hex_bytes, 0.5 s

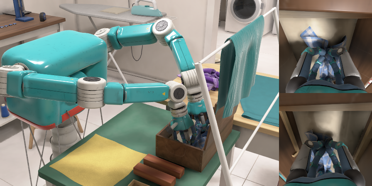R 166 709 1016, 23 96 -14, -18 18 97, 7, tips 0 -12 122, 7 0 120, 0 9 120, -7 0 119. L 240 709 1124, 22 96 -16, 96 -19 22, 5, tips 0 9 121, 8 0 117, 0 -9 117, -10 0 118. Base. Camera 737, -1 44 90, 100 1 0

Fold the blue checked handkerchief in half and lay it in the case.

7FA7FE82A83D7DB7FAFFF8008008008008008008008008008008008007F77FE8447C67C87E5FFF800800800800800800800800800800800800800800800
